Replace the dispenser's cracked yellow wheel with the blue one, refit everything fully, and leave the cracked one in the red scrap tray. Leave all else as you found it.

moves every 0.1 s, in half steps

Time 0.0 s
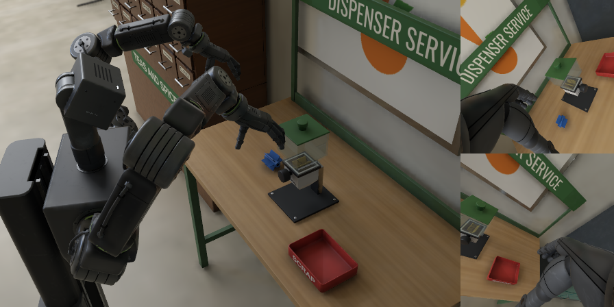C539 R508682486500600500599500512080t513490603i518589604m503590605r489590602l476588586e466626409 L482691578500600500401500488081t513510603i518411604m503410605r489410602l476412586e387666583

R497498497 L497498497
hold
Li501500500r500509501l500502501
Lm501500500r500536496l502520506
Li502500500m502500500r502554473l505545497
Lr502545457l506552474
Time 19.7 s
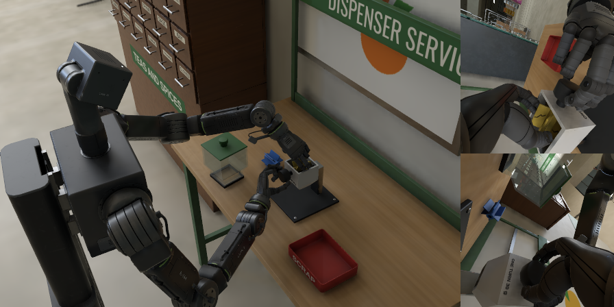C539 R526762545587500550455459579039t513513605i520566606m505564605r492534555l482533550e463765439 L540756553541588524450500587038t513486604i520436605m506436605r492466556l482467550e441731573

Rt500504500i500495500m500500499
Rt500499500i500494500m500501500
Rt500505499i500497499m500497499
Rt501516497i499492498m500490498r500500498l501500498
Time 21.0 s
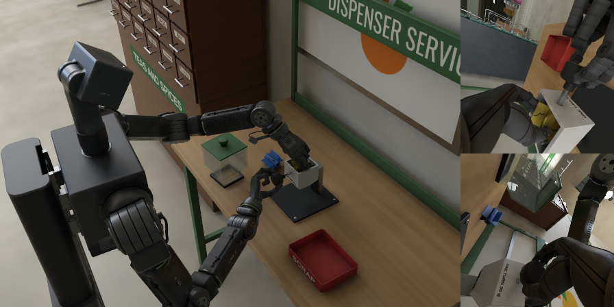C539 R519762541587500550455460579033t513516604i520562605m505562605r492533550l482533545e457767435 L541756554541588524450500587022t513477604i519444605m505441605r492466555l482467549e441731573

R454498474i499484496r500501498l500501498 L499500496t502484496i499506498l501500498
R454498474 Li500506499m500511497r500500498l500500498
R454498474 Lr500500498
R454498474 L497498497m500509498r500500498l500500498
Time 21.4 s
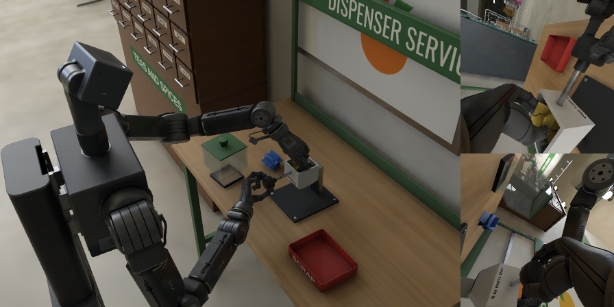C539 R512762537587500549455460580033t513516605i521561605m505562605r492534548l482534543e451768431 L541756553541588524450500587021t513477604i520445605m506442605r492466552l482467547e441731573

R454498474r499501499l500501499 Lt501489497i499503499m499507498r500500498
R456496470 Lt501493498i499501499m499505498r500500498l500499498
R468486456 Lt501495499i499500500m500504499r500500498
R485474440500498500500 Lt501497500m500503499r500499498
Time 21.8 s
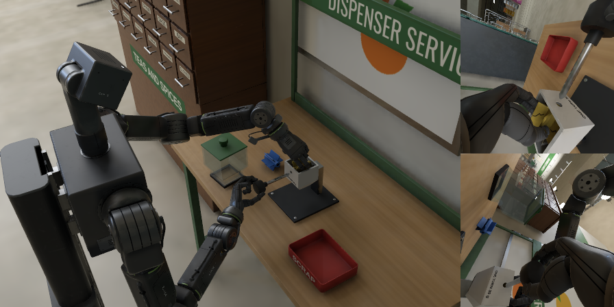C539 R506761531587500550455459579033t513516604i521561605m505562605r491535547l482535543e445769425 L541756553542588524450500587022t512477604i519444605m505442605r492467550l482466545e441731573

R510460420500496500500 Lt501498500i501500500r500499499
R524446406500494500500 Li501500500
R546436405 Lt500499500i501499500m500502499r500499501l500500501
R560428414500496497500 Lr500500502l500500502
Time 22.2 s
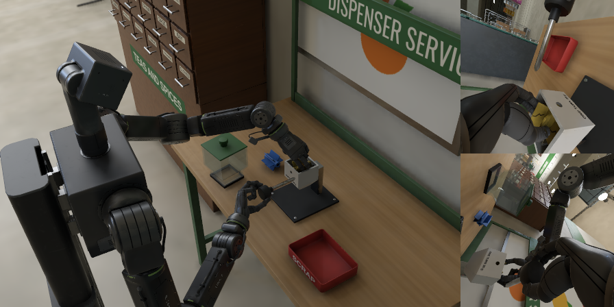C539 R511752516585501552452460578033t513516604i521561605m505562605r491535547l482535543e451765409 L541756553541588524450500587023t513478604i520444605m505442605r492465549l482466545e441731572

R573426426501496499500 Lt499500500r500500503
R581424435 Li500499500m500501500l500501502
R588426442501498499500 Lr500500502
R591426448501498499500 Lt500498500m500502500
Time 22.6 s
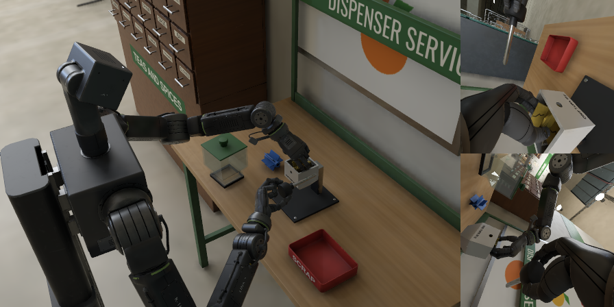C539 R526739505584500554451460577033t513516604i521561605m505562605r491535547l482535543e466757397 L541756553541588524450500587024t512479604i520443605m505441605r492466552l482467547e441731572

R591426451 Li500501500
R588428454501498499500 Lt500497499m500503499
R578438460
R562450470 Lt500498499
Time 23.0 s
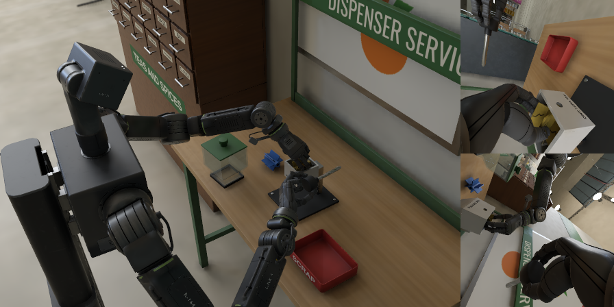C539 R541727497583500555449459576033t513516604i521561605m505562605r491535547l482535543e481744390 L541756553541588524450500587023t513478604i520444605m505442605r492466553l482467547e441731573

R537470481500500500500 Lt500499500m500502500
R516484491 Lt500497500m500503499
Rt503530490i497484496r500501500 Lt500495500i500501500r499500499
Lt500496499l500499499
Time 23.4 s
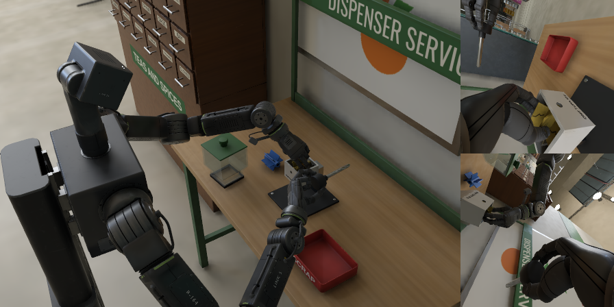C539 R545724495583500555449459576033t513516605i520561605m505562605r491535547l482535543e485739388 L541756553541588524450500587022t513478604i520444605m505442605r492466552l482467547e441731573

Lt500497499
Lt500499499i500499500m500502499
Lt500499500m500502500l501500500
R496500501 Lt500499500r500500501l501500501
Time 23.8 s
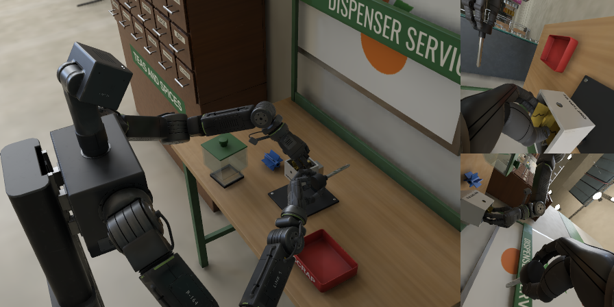C539 R545725495583500555449459576033t514516605i520561605m505562605r491536547l482535543e484740388 L541756553541588524450500587023t513478604i520444605m505442605r491466552l482466547e441731573

R494500503 L496498501t500498500
Lm500502499
hold
Lt500499500
